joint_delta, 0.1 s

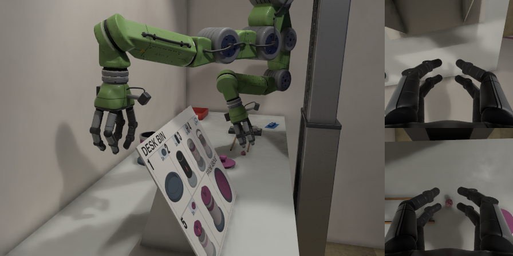R joints -52 -24 14 109 140 146 88, 138 -5 61, -38 0 -93, 0 100 0, 33, tips 18 -25 146, 18 25 146, -18 24 147, -18 -24 146. L joints 52 15 61 25 140 123 -16, 416 610 211, 6 -1 -100, 21 98 0, 26, tips 19 21 146, 18 -21 147, -18 -21 147, -18 21 146. Torso joints 843. Base. Camera 61 1347 465, 21 -94 -26, -97 -22 2

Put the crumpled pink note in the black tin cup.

R502510481490525465519501t500500500i500500500m500500500r500500500 L500501499500500500500501t500500500i500499501m500500500r500500501 B500500500
